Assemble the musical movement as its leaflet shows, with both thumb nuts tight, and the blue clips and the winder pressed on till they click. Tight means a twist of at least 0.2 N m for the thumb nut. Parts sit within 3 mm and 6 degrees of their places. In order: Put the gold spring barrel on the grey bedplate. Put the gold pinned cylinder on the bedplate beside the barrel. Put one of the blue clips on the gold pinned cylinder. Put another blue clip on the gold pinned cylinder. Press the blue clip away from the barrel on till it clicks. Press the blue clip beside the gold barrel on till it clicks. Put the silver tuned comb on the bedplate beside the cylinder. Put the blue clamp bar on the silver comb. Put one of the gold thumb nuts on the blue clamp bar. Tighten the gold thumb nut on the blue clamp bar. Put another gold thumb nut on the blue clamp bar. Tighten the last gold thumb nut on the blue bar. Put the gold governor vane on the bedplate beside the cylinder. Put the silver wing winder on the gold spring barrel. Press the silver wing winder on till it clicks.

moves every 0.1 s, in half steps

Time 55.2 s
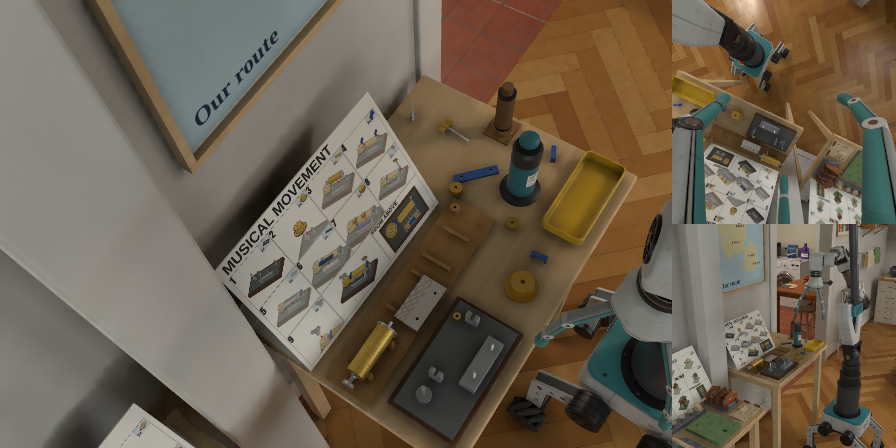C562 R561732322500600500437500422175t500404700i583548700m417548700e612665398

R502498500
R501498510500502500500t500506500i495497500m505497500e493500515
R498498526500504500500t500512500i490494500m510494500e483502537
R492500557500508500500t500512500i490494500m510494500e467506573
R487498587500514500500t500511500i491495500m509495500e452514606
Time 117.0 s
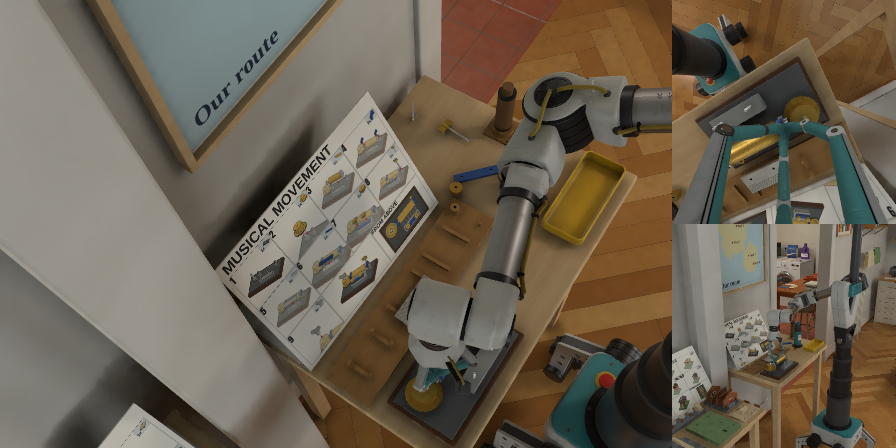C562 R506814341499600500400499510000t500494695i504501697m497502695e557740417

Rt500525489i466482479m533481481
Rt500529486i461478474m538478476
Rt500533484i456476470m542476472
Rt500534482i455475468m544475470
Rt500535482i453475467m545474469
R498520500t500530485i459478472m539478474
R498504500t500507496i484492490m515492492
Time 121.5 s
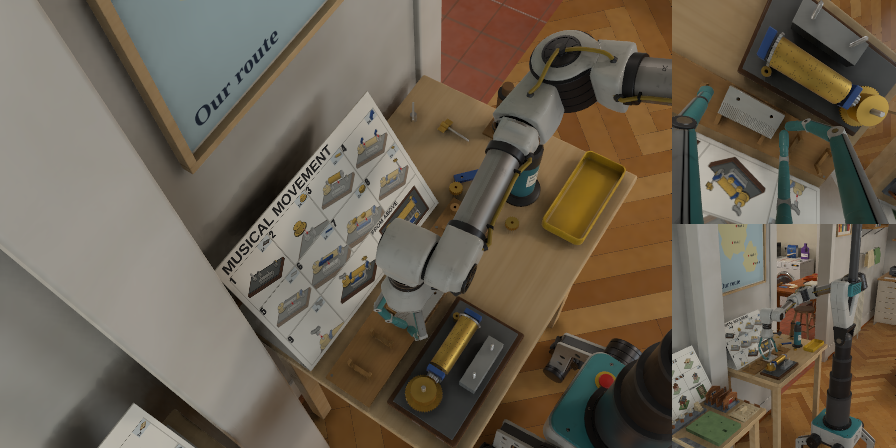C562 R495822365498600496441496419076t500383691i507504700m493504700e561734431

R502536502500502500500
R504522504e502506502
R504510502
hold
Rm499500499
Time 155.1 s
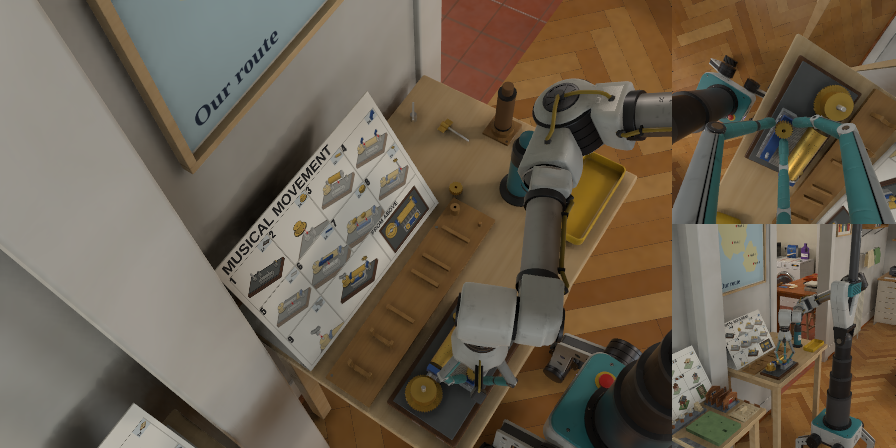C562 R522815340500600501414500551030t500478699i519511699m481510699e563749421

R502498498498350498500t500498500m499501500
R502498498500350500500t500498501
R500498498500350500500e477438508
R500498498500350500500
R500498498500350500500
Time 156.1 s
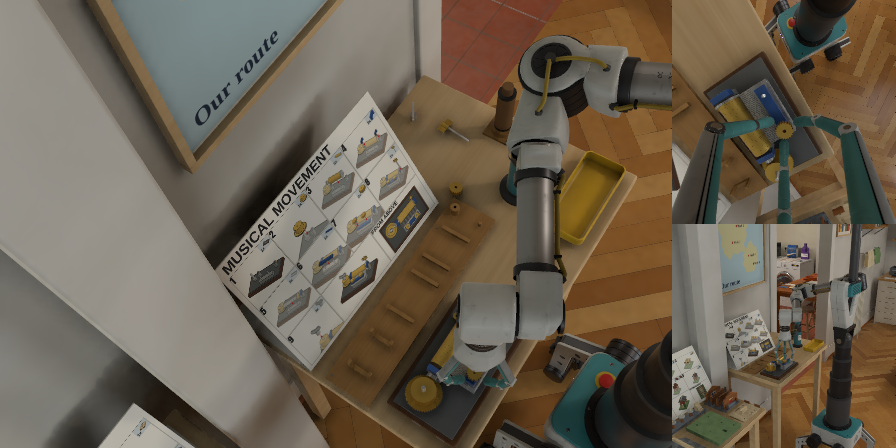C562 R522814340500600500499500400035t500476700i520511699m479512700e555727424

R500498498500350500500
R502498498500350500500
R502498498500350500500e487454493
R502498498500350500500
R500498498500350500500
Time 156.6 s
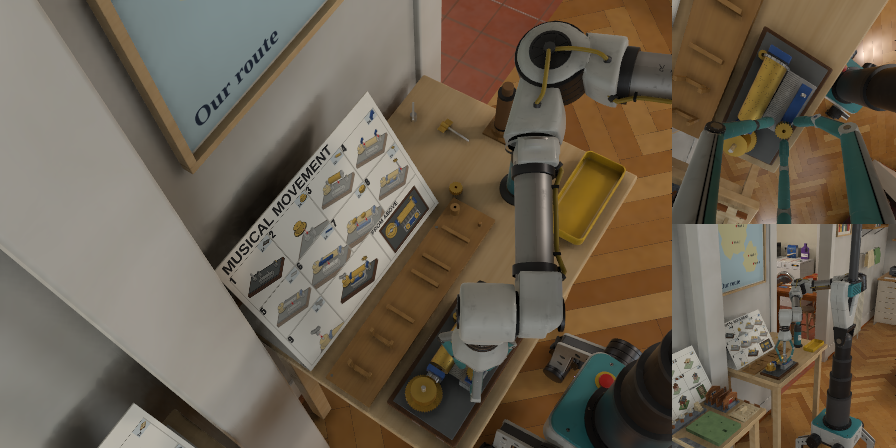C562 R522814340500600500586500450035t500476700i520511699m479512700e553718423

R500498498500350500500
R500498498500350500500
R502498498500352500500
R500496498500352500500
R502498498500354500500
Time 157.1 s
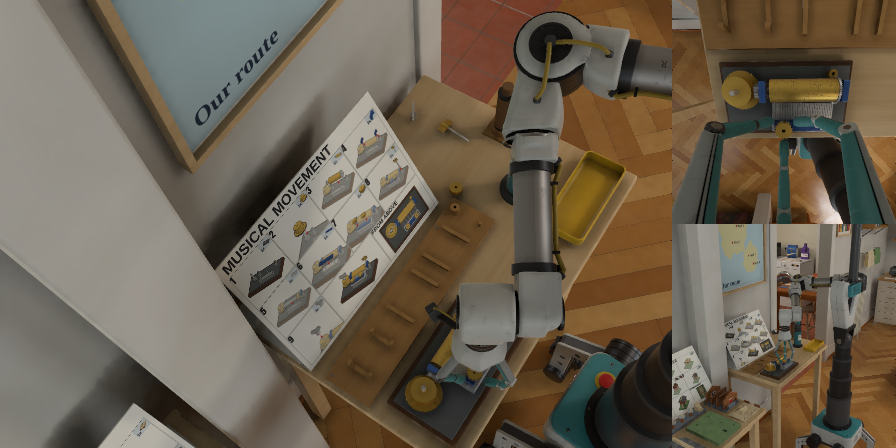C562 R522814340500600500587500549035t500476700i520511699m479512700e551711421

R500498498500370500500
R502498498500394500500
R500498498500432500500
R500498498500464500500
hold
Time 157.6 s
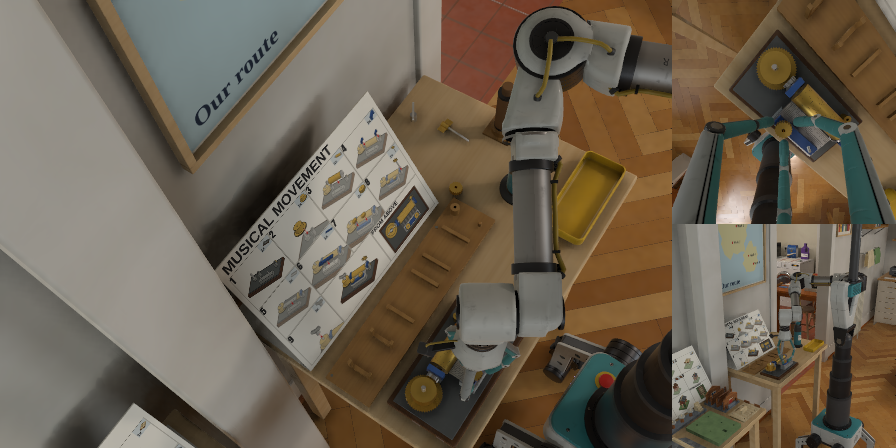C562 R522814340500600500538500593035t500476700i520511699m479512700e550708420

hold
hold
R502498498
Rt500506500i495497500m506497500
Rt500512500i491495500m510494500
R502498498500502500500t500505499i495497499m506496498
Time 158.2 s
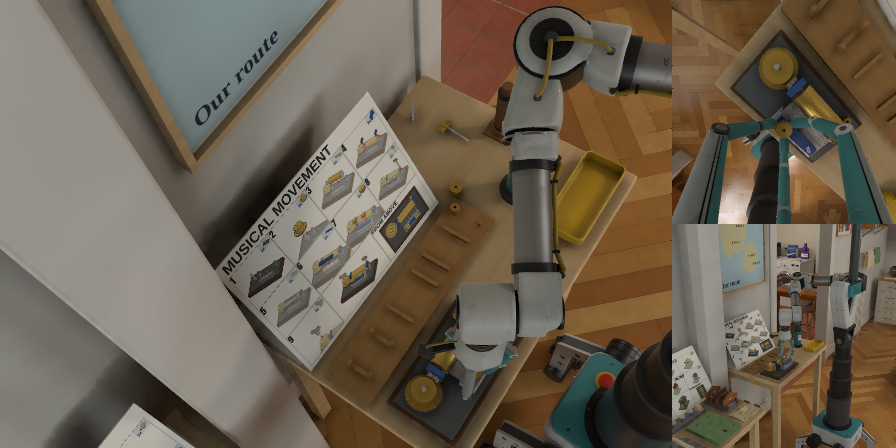C562 R522814340500600500535500594023t500482700i516509700m485509700e550708420

Rt500509496i488493495m512493495
Rt500515494i481489492m519489492
R500498498500502500500t500516494i480489492m519489492
R500498498500520500500
R500498498500550500500e500500500
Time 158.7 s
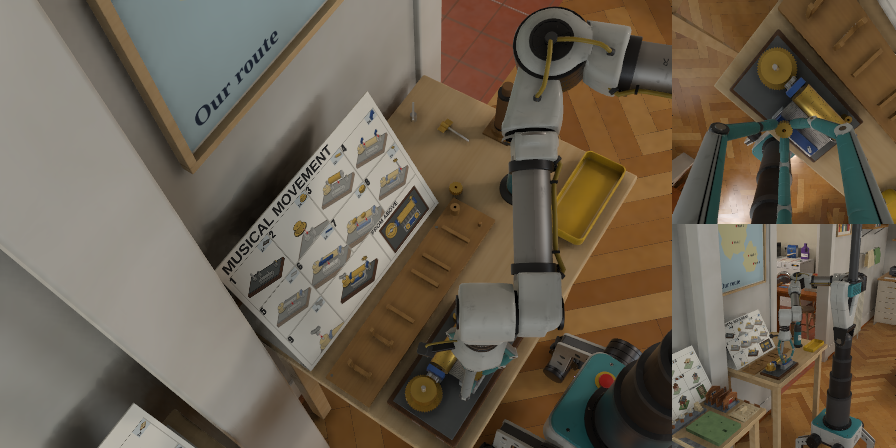C562 R522814340500600500540500592021t500483698i515508699m486509699e551708420

R500498498500586500500m518488492
R502498498502616500500i480489492
R502498498502636500500
R502498500502646500500
R500498500500652500500
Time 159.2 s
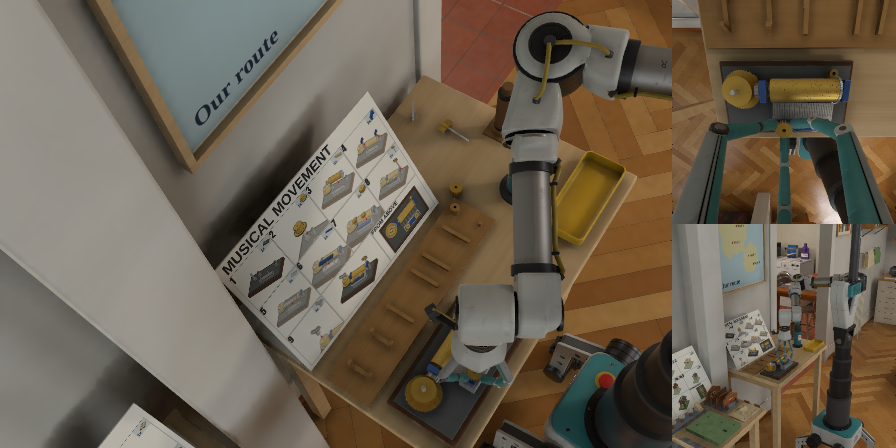C562 R522814340501600500595499531021t500483698i515508699m486509699e551711421

R502498500500652500500
R502498498500652500500
R502498498502652500500
R502498498502652500500
R502498498502652500500
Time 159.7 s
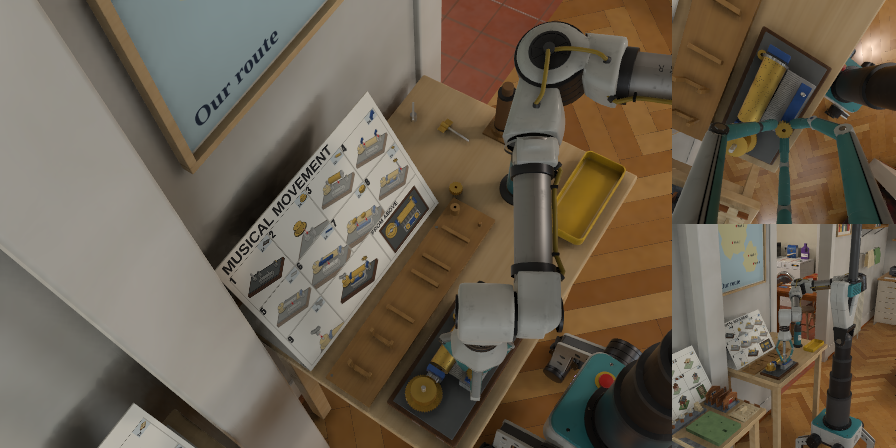C562 R522814340501600500573500432020t500483698i515508699m486509699e553719423

R502498498502652500500
R502498500500652500500
R500498498500652500500e512538505
R502498498502652500500
R502498498502652500500
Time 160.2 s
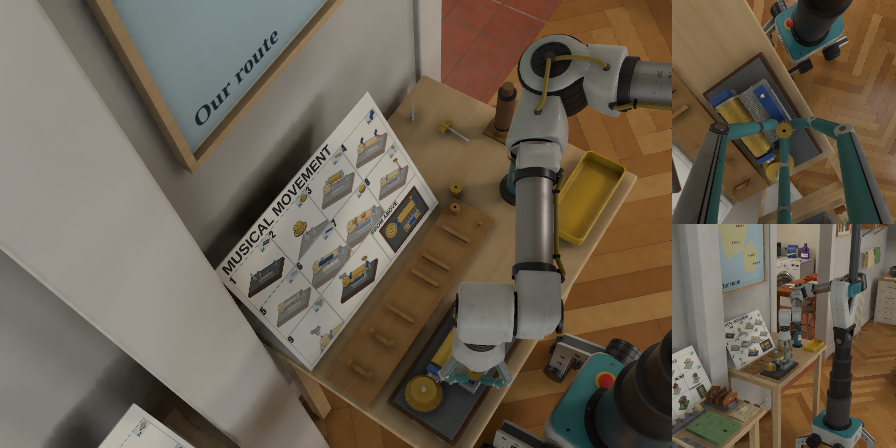C562 R522814340501600500476500403020t500483698i515508699m486509699e555727424

R502498498502652500500
R502498500500652500500
R500498498500652500500
R500498498502652500500
R500498498502652500500t500514496m518487493
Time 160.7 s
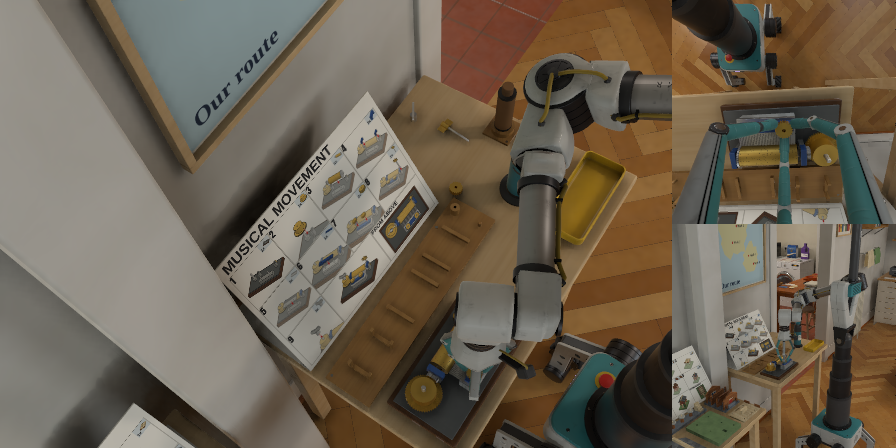C562 R522814340501600500403501474020t500483698i515508699m486509699e559738424

R502498498502652500500e519552491
R502498498502652502500
R502498498502652500500
R502498498502652500500
R502498498500642500500
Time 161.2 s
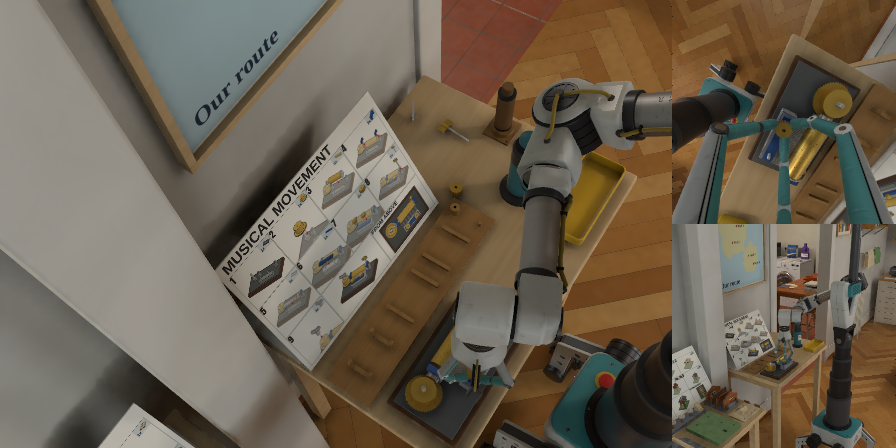C562 R522814340501600500430501572021t500483699i515508699m486509699e563750421

R502498498500622502500e523548484
R502498498500590502500
R500498498502552500500
hold
hold
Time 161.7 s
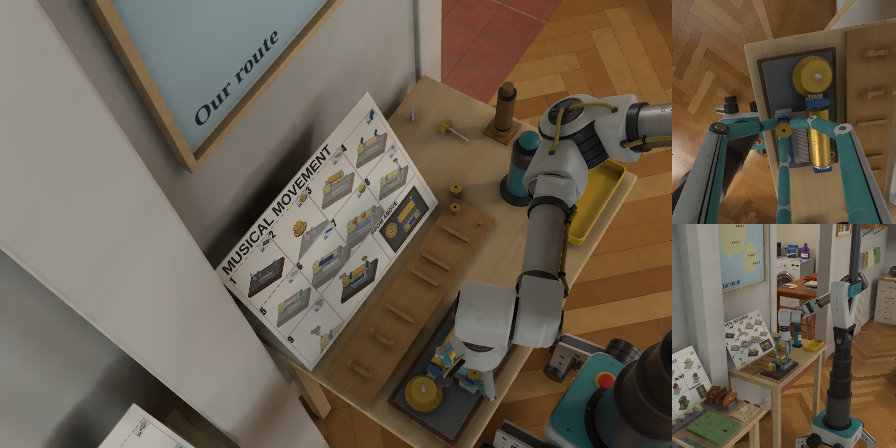C562 R522814340501600500473500596021t500483699i515508699m486508699e566757418

hold
hold
R502498498500496502500t500507498i490494496m509494497
R502498498500492502500t500501500i500500501m500500501
R502498498500486500500t500499500i501500500m499500500
R500498498500476500500t500498500i501501500m499501500
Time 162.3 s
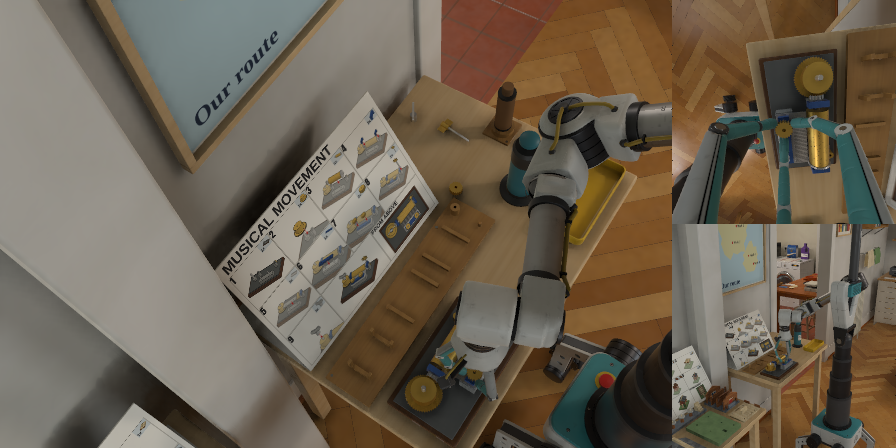C562 R522814340500600500468500595024t500481699i516509699m484509700e566756418

R500498498500454500500i501501499m499501499
R500498498500428500500t500498500i502501500m498501500
R502498498500398500500t500497500i503501500m498502500
R500500498500374500500t500498500m497502500e476442522
R502500498500360498500t500498500i502501500
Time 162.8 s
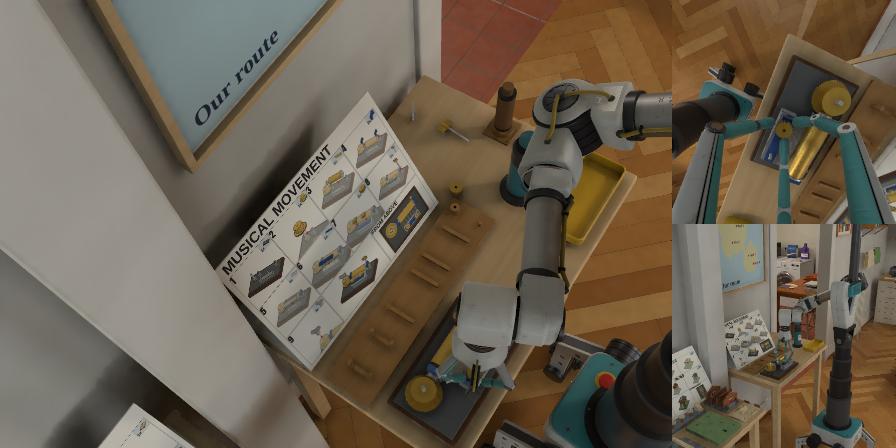C562 R522814340500600500420500559031t500478699i519511699m481512699e563750421

R500500500500352498500
R500498498500352498500i501501500m499500500
R500498498498350500500
R502498498498350500500
R502498498498350500500
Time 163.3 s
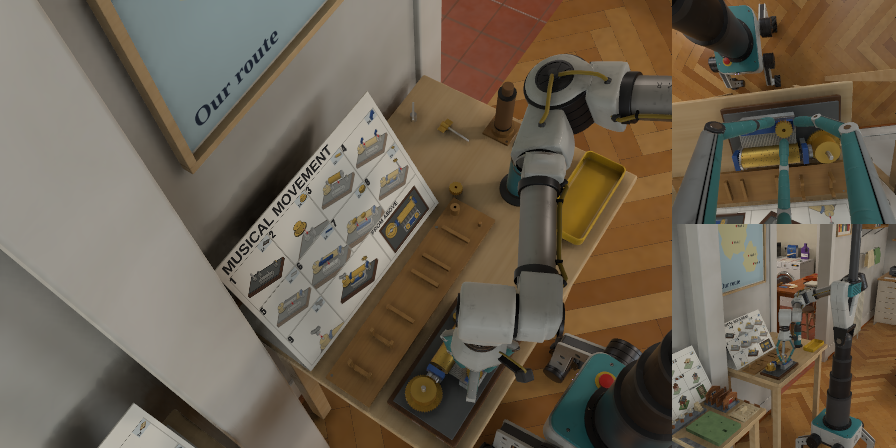C562 R522814340500600500408500460034t500477699i520512699m480512699e559738423

R502498498500350500500t500499500e480442504
R500498498500352500500
R500498498500352500500
R500498498500352500500
R502498498500350500500
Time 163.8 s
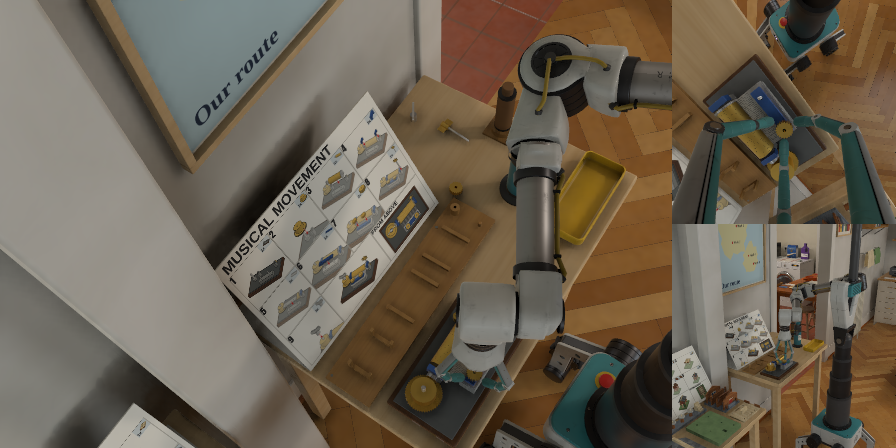C562 R522814340500600500488500401034t500476699i520512699m480512699e555728424

R502498498500350500500
R502500498500350500500
R502500498500350500500
R500498498500350500500
R500498498500350500500
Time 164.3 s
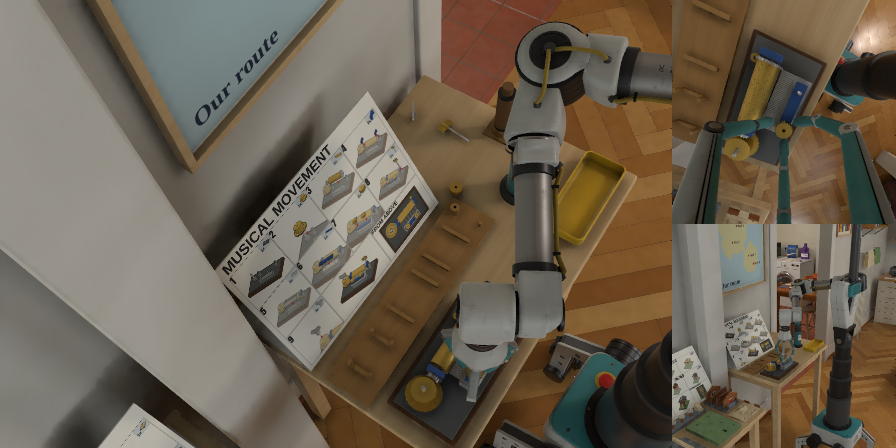C562 R522814340500600500580500440034t500476699i520512699m480512699e553720423

R500498498500352500500e489460489
R500498498500352500500
R500498498500350500500
R502498498500350500500
R500498498500350500500
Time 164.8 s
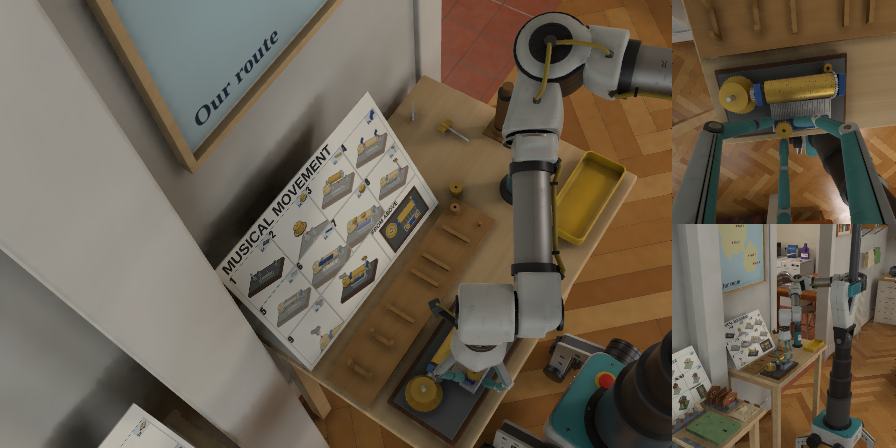C562 R522814340500600500592500540034t500476699i520512699m480512699e551712421

R502500498500354500500
R502500498500372500500
R502498498500394500500
R500498498500432500500
R500498498500464500500
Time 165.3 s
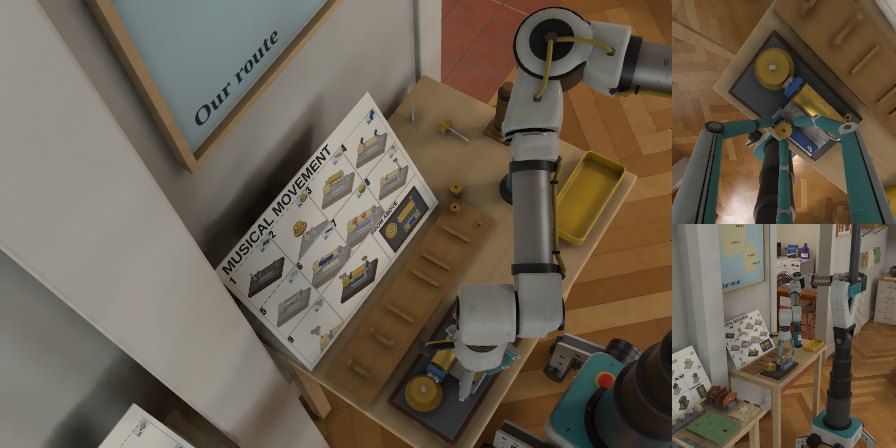C562 R522814340500600500538499592034t500476699i520512699m480512699e550708420

hold
hold
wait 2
Rt500505500i496498500m505497500
Rt500510500i491495500m510494500
R502498498500502500500t500507500i495497500m505497500
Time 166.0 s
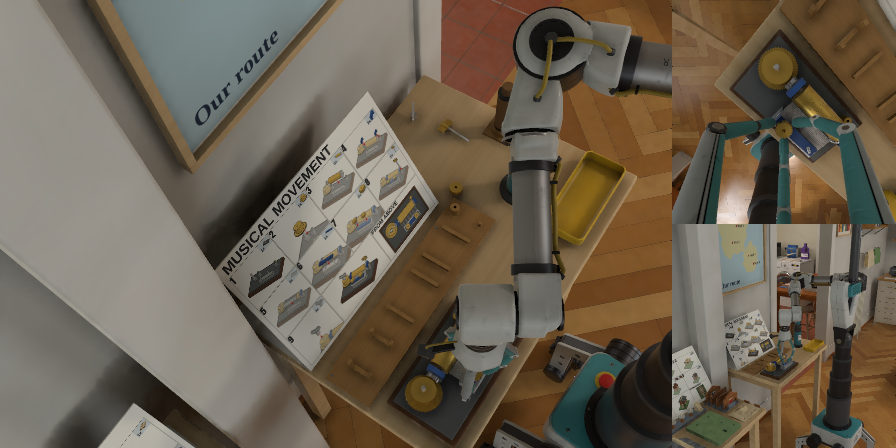C562 R522814340500600500536500593029t500479699i518510699m482510699e550708420

Rt500503499i495497498m505497498
R500500498500502500500t500508496i488493495m513492494
R500500498500508500500t500515494i480489492m520488491
R500498498500534500500t500509497i487494495m513492495e500500500
R500498498500566500500
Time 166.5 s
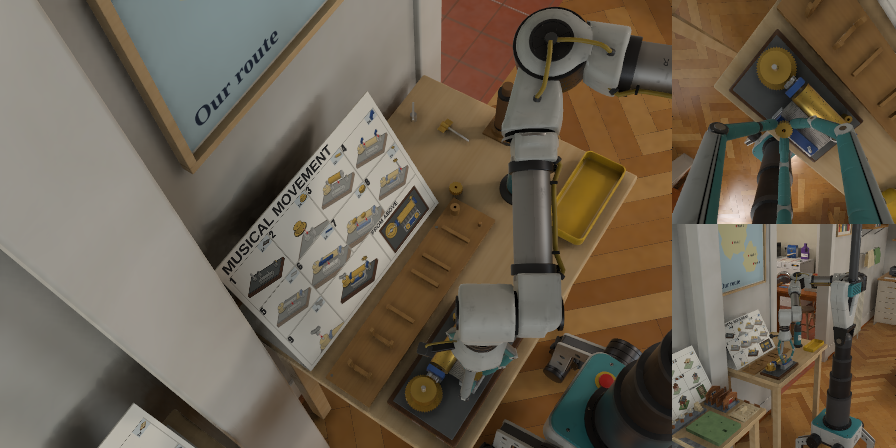C562 R522814340500600500541500591021t500483698i515508699m486509699e550708420

R500498498500602500500
R500498498500628500500
R500498498502644500500
R500498498502650500500
R500498498502652500500t500510497i485492494m514490494
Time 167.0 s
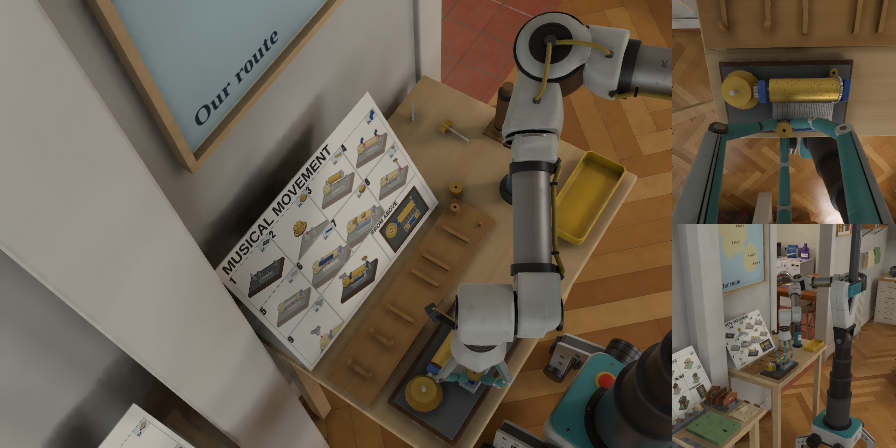C562 R522814340501600500595499530022t500483698i515508699m486509699e551712421

R500498500502652500500t500512496i483491493m516489493
R500498500500652502500t500513496i481490493m518487492e509532509
R500498498502652502500
R502498498502652500500
R500498498500652500500m519488492
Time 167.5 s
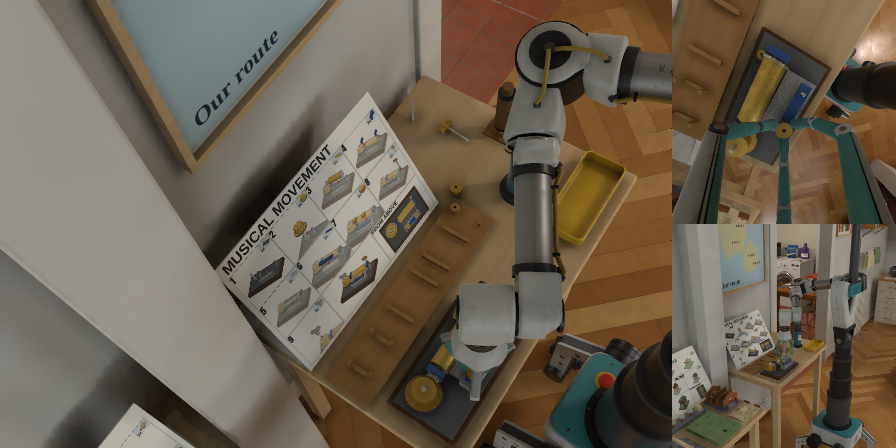C562 R522814340500600500573500431021t500483698i515508699m486508699e553719423

R500498500500652500500
R500498500500652500500t500511496i483492493m516489493e510538505
R502498498502652500500t500509497i485493494m514490494
R502498498502652500500t500508498i486493495m513490495
R502498498502652500500i487494495m512491495
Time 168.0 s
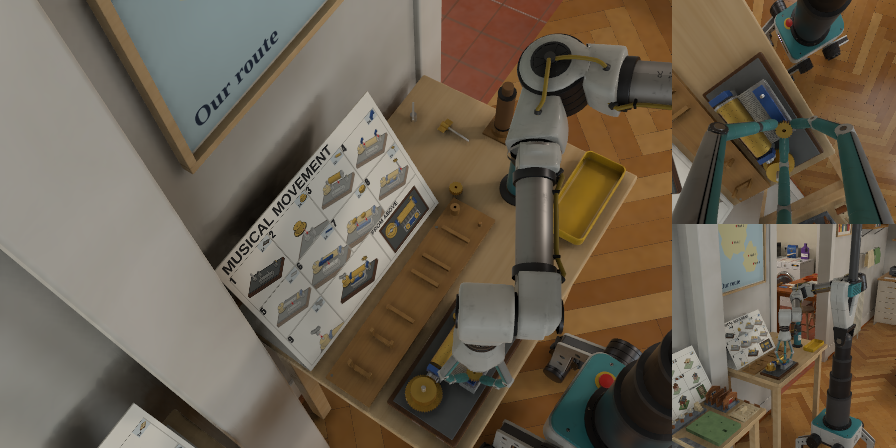C562 R522814340500600500475500403021t500483698i515509699m485509699e555728424

R500498498500652500500t500510497i485493494m514490494
R502498500500652500500t500508498i487494496m512492495
R500498500500652500500
R502498500502652500500e518548495
R500498498502650500500
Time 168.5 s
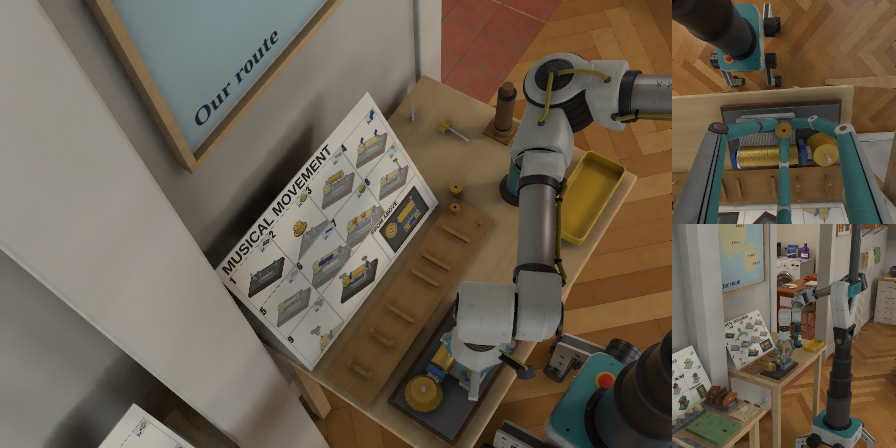C562 R522814340500600500403500475022t500482699i515509699m486508699e559739424

R502498498502650500500
R502498498500652500500t500510497i484492494m514490494
R502498498500652500500t500509497i487494495m512492495
R502498498502648500500i486493495m513491495e527558482
R502498498502632500500t500511497i484492494m515490494
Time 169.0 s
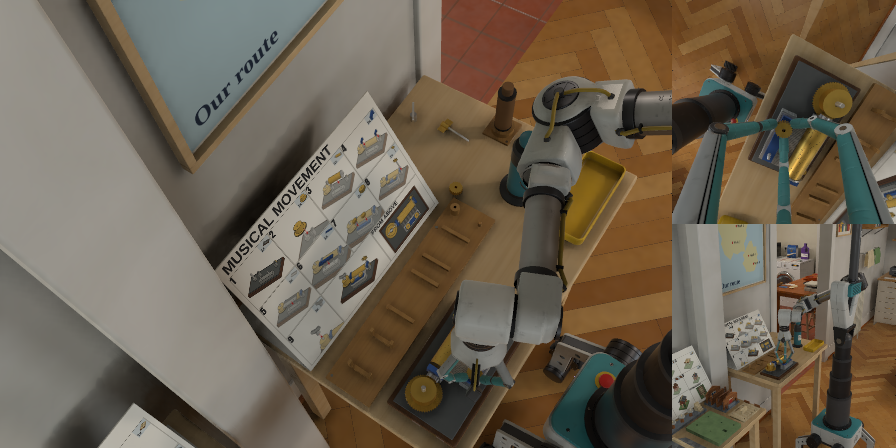C562 R522814340501600499430501572021t500482698i515508699m485508699e564750421

R502498498502608500500t500508497i487494495m512492495
R502498498502570502500t500509497i486494495m513491495
Ri487494495m512492495
hold
R500498498500504500500
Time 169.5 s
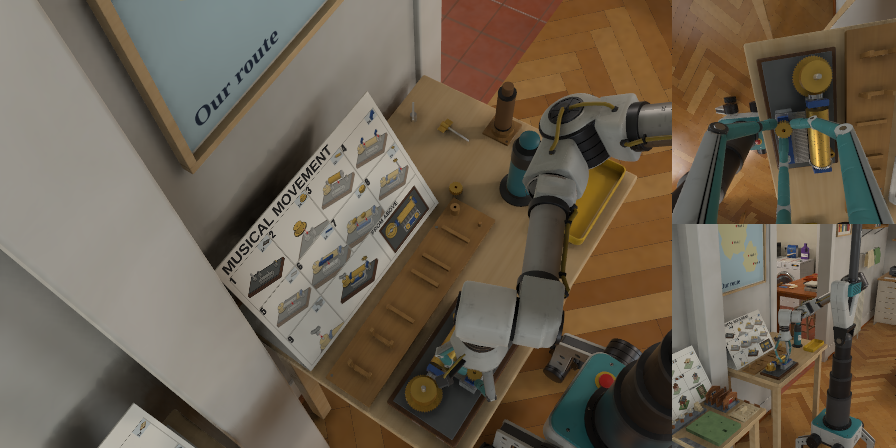C562 R522814340500600500473500596021t500482698i515508699m485508699e567756418

hold
hold
R502498498500496500500t500504499i494497498m506496498
R502498498500490500500t500500499i501500500m501500500
R502498498500484500500t500499500m499500500
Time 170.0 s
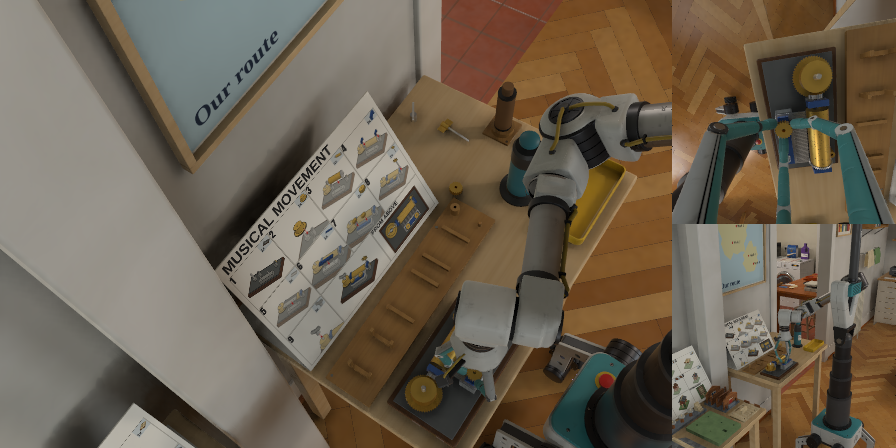C562 R522814340500600500472500596023t500482698i515509699m485508699e567756418

R500498498500476500500t500498500i501501500m499501500
R500498498500454500500t500498500i501501500m498501500
R500498498500428500500t500498500i502501500e483464515
R502498498500398500500i503501500m497502500
R502498498500374500500t500498501i503501500
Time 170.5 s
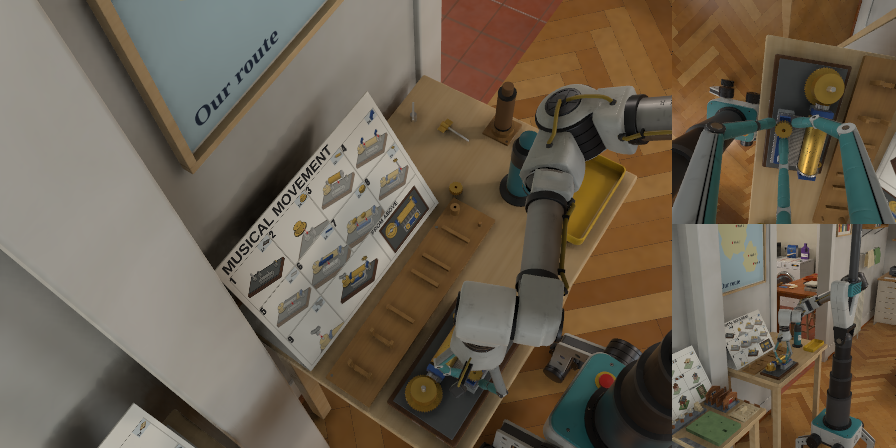C562 R522814340500600500439500579029t500479698i518510699m482510699e564751420

R502498498500360500500m498502500
R500500498500354500500t500498501i501501501e475438518
R500500498500352500500
R500498498500352498500
R502498498500352498500
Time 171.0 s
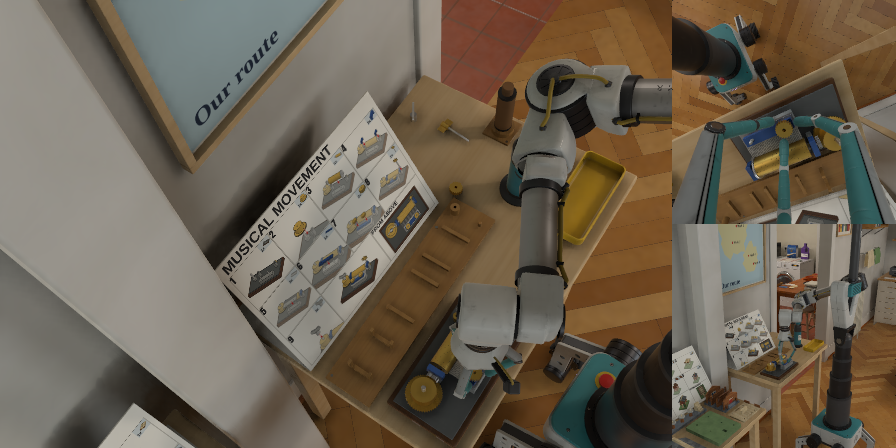C562 R522814340500600501400500491034t500477699i520512700m480512699e559739423

R502498498500352498500
R502498498498350498500
R500498498498350500500
R500498498500350500500e484448501
R500498498500352500500
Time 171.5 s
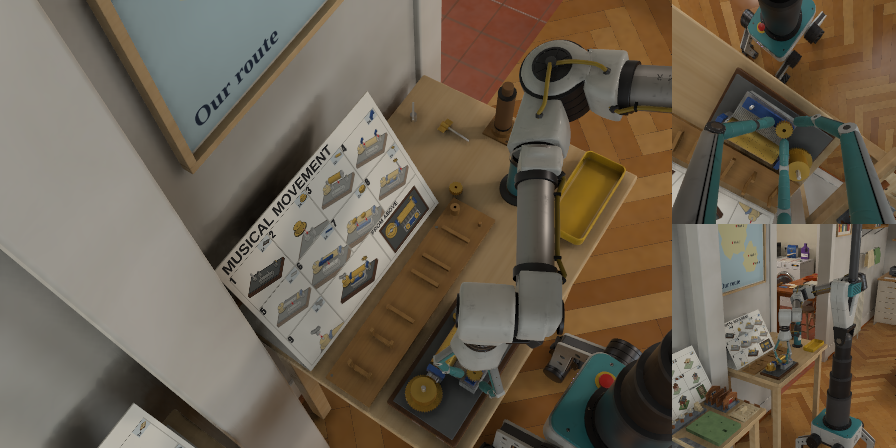C562 R522814340500600500458500409034t500476699i520512700m480512699e556729424

R500498498500352500500
R500498498500352500500
R502500498500350500500
R502500498500350500500
R502498498500350500500
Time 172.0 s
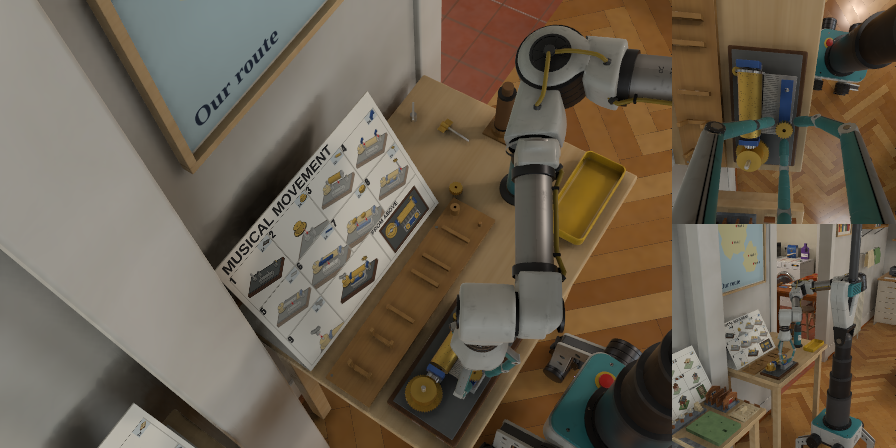C562 R522814340500600500557500418034t500476699i520512700m480512699e553721423

R502498498500352500500
R500498498500352500500e492460495
R500498498500352500500
R500498498500350500500
R502498498500350500500
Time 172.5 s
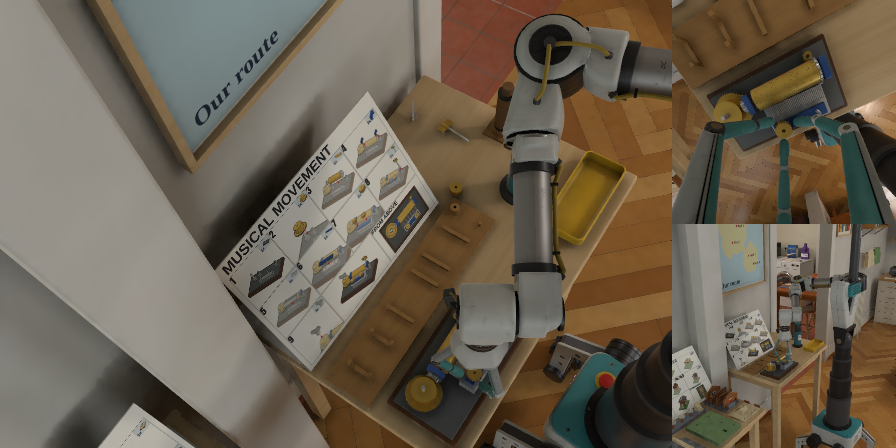C562 R522814340500600500600500497034t500476699i520512700m480512699e551713422

R502500498500350500500
R500500498500356500500
R500498498500372500500
R500498498500396500500
R500498498500432500500
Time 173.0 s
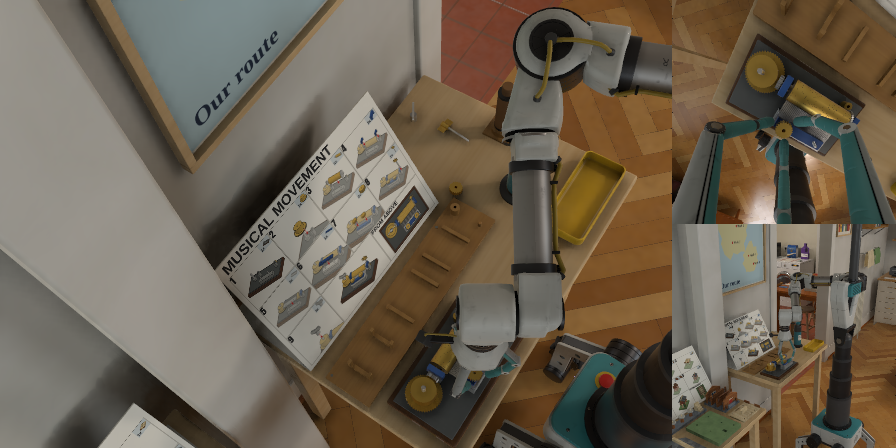C562 R522814340500600500557500582034t500476699i520512700m480512699e550708420

hold
hold
hold
hold
R502498498500500500500
Rt500505500i495497500m504498500
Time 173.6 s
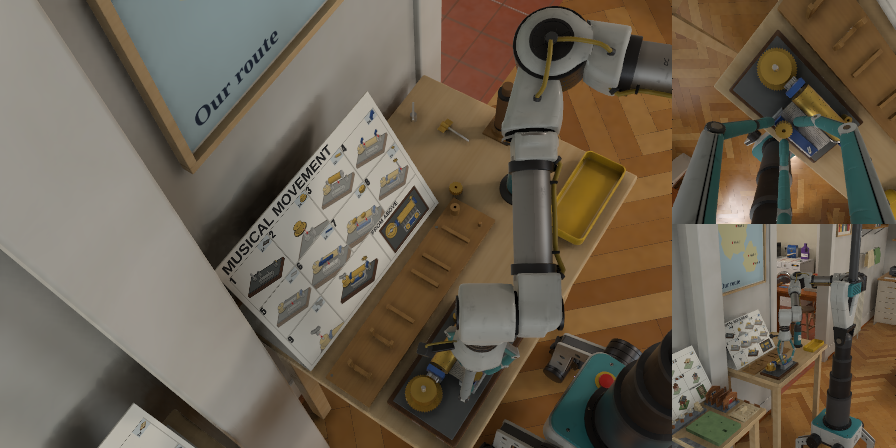C562 R522814340500600500538500593034t500477699i520512700m480512699e550707420

hold
Rt500505500i495497500m504498500
R502500498500502500500t500501500i498499499m501499500
Rt500512495i483491493m515491494
Rt500518493i477487490m522487491
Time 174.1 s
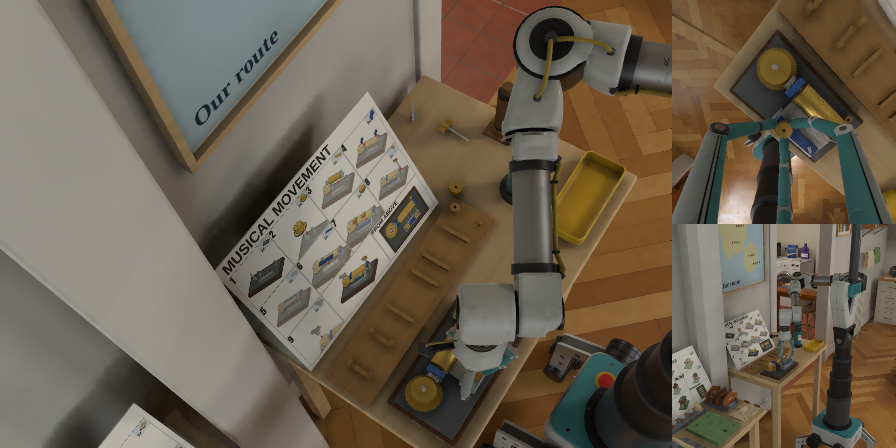C562 R522814340500600500538500592023t500482699i515509699m484509699e550707420

R502498498500520500500t500518494i477487490
R502498498500552500500t500523492i470482486m528483487e500500500
R502498498500590500500t500529488i462479480m535478481
R502498498500624500500i463479481m533476482
R500498498502644500500t500528489i463481482m531476483
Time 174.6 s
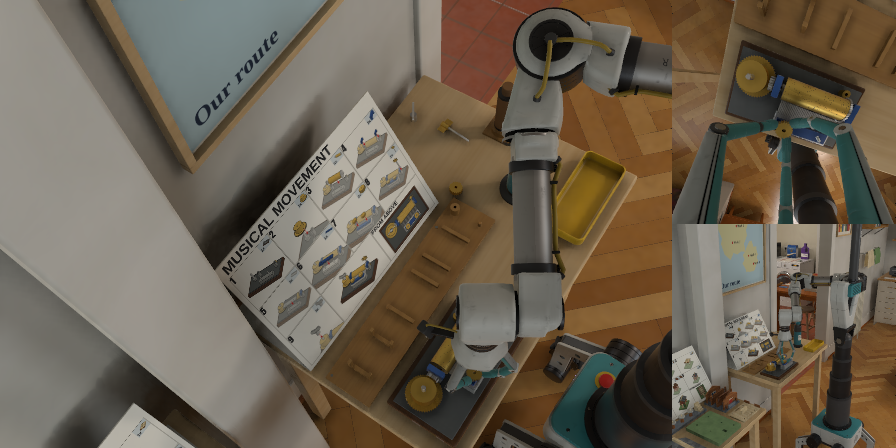C562 R522815340500600500578500562020t500484698i515507699m488511698e551709420

R500496498502654500500t500527489m529475483
R500496498502658500500t500529488i461480480m531473482
R500498498500660500500t500533486i457477476m536471478
R500498498500660500500t500537483i453475472m541469474
R500496498500660500500t500538482i452474470m542467472
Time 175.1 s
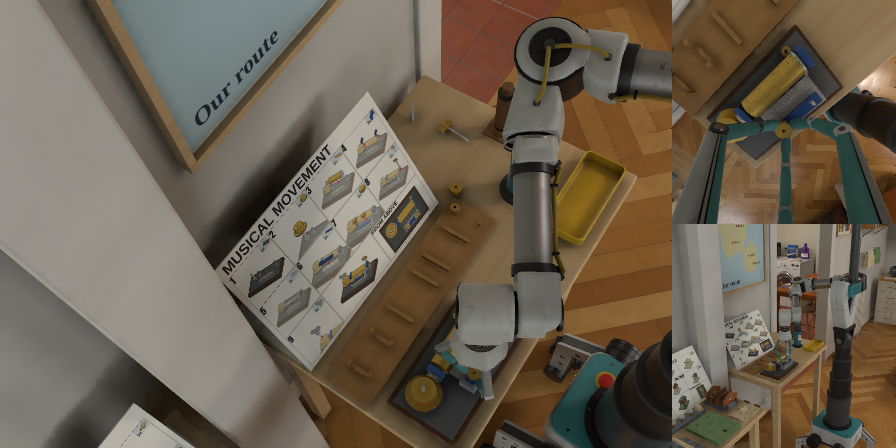C562 R522815340501600500591499458019t500484698i514508698m488511698e552716422

R500496498502658500500i453474471
R500496498502658500500i452474471
R500496498502660500500t500538482i451473470m543465471e510536505
R500496498500660502500t500535485i455475474m538467475
R500496498502660502500t500534485i457476475m537467476
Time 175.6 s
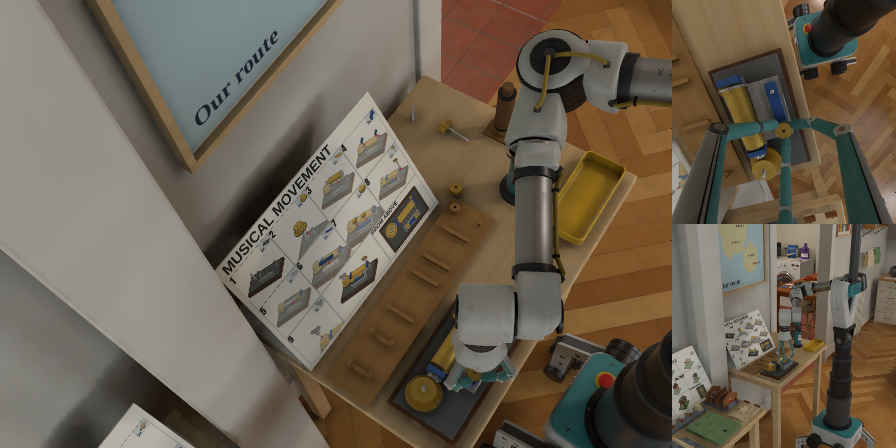C562 R522815340500600500503500400019t500484698i514508699m488511698e554724423

R500496498502660500500t500529488i462480480m531470481
R500496500502658500500t500533486i458477476m535468477
R500496500500656500500t500527490i465481482m528472483
R500498500500644500500t500528489i464481482m529471482e514542501
R500496500500622500500t500530488i461480480m531469481
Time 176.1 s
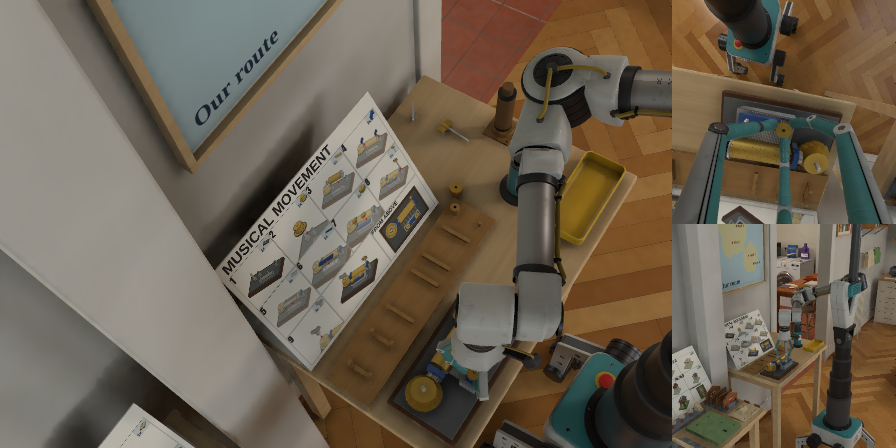C562 R522815340500600500414500450020t500484698i515506699m486507698e557734424

R502496500502598500500t500533486i456479476m536469477
R502498498502582500500t500537483i451477471m542471473
R502498498502572500500i450477470m543470472
R502496498500570500500i450477471m542470473
R502496498500568500500i449478470
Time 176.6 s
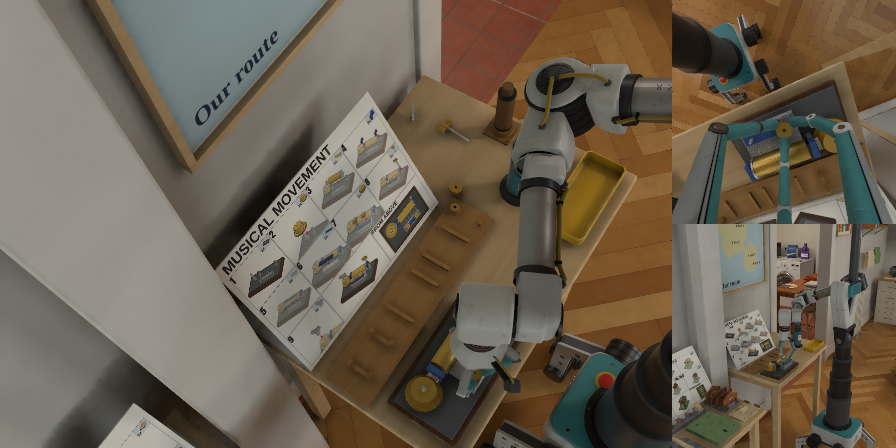C562 R522815340501600500400501504019t500484697i516504699m488509698e559740423

R500496498500568500500t500537483i447479469m541467472
R500496496500566500500i447482470
R500496496500566500500i446484470m538464473
R500496496502554500500
R500496496502536502500i445486470m536463473
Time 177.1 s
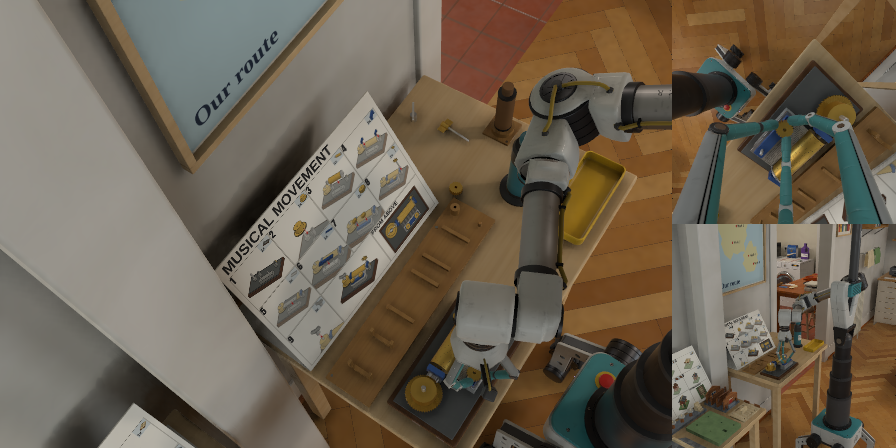C562 R522815340501600500411501545019t500484697i517503699m489511698e562745422

Rt501536484m536462473
Rt501536484i444487470
R498496498500502500500
Rt501536484i444488470m535461473
hold
